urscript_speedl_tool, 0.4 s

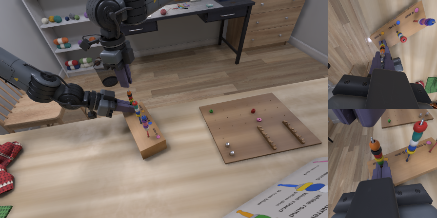R -166 439 462, 83 52 19, 22 0 -98, 5. L -160 319 463, 0 100 0, -30 0 -95, 13. Base. Camera 512, -7 70 71, 99 10 0

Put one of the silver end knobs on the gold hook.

speedl(in_tool([0.000, 0.000, 0.000, 0.00, 0.00, 0.00]), a=5) # right
rq_move(254) # right
speedl(in_tool([-0.005, 0.002, 0.037, 0.00, 0.00, 0.00]), a=5) # left
rq_move(255) # left
set_base([0.000, 0.000, 0.000])
